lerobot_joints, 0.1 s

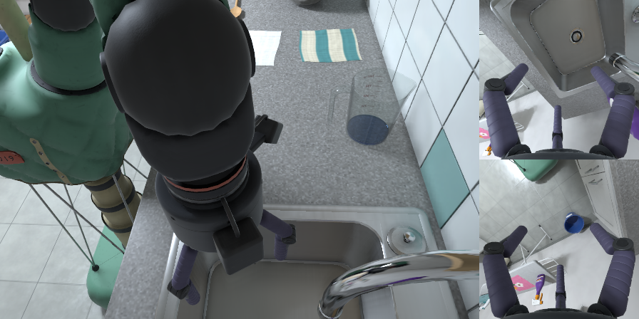R joints -30 34 2 95 -20 61 41, 493 40 280, 0 0 -100, 0 100 0, 102. L joints 31 21 4 82 -19 64 -24, 481 525 268, 0 0 -100, 0 100 0, 102. Torso joints 351. Camera 634 577 618, -63 -11 -77, -8 99 -8
{"right_j1.pos": -30.0, "right_j2.pos": 34.3, "right_j3.pos": 1.7, "right_j4.pos": 94.8, "right_j5.pos": -19.8, "right_j6.pos": 61.1, "right_j7.pos": 41.4, "right_grip.pos": 100, "left_j1.pos": 30.7, "left_j2.pos": 20.7, "left_j3.pos": 4.0, "left_j4.pos": 81.5, "left_j5.pos": -19.1, "left_j6.pos": 64.4, "left_j7.pos": -23.8, "left_grip.pos": 100, "t1.pos": 350.6}

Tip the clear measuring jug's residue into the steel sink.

{"right_j1.pos": -29.9, "right_j2.pos": 34.3, "right_j3.pos": 1.6, "right_j4.pos": 94.7, "right_j5.pos": -19.8, "right_j6.pos": 61.2, "right_j7.pos": 41.4, "right_grip.pos": 100, "left_j1.pos": 32.0, "left_j2.pos": 19.0, "left_j3.pos": 4.4, "left_j4.pos": 83.5, "left_j5.pos": -18.4, "left_j6.pos": 63.5, "left_j7.pos": -24.7, "left_grip.pos": 100, "t1.pos": 350.6}
